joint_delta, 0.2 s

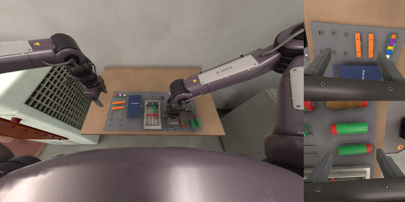R joints 106 25 -128 124 -56 -4 92, 336 -102 50, 0 0 -100, -100 -2 0, 76. L joints 123 56 -128 115 -74 12 54, 433 269 158, 0 0 -100, 100 -2 0, 80. Torso joints 808. Base. Head 0 58. Camera 125 1 624, 53 0 -85, 0 -100 0

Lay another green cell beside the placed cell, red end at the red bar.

R474504505490494483489500 L502499501500498502500500 T498 B500500500
